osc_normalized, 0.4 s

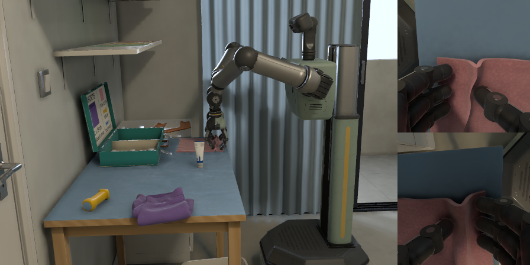R 500 -96 800, -3 0 -100, -100 -1 3, 22, tips 0 -20 144, 23 21 146, 0 20 146, -23 21 146. L 506 85 800, -3 0 -100, 100 0 -3, 23, tips 0 20 144, 23 -21 146, 0 -21 146, -23 -21 146. Base. Camera 581 2034 1352, 1 -97 -24, -100 0 -3

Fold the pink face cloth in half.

[0.000, 0.000, 0.000, 0.000, 0.000, 0.000, 1.00, 0.000, 0.050, -0.014, 0.000, -0.035, -0.005, 0.000, -0.032, -0.004, 0.000, -0.032, -0.004, 0.000, 0.000, 0.000, 0.000, 0.000, 0.000, 1.00, 0.000, -0.050, -0.015, 0.000, 0.031, -0.005, 0.000, 0.040, -0.010, 0.000, 0.040, -0.009, 0.000, 0.000, 0.000]
